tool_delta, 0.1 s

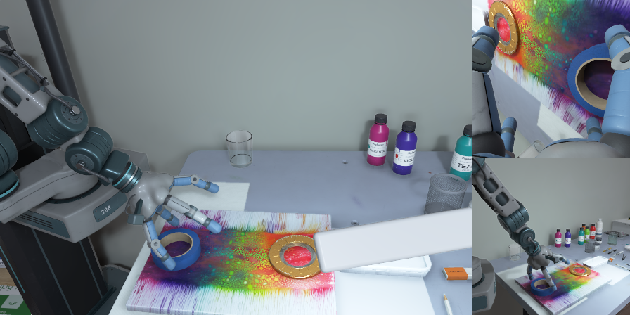R -140 538 640, 63 78 5, -60 44 67, 160, tips 0 -93 157, 94 0 156, 0 94 156, -92 0 156. Camera 634, -4 51 86, 100 8 0

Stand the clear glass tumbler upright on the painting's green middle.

R469492474497497496494t500506500i493500501m500493501r508500501
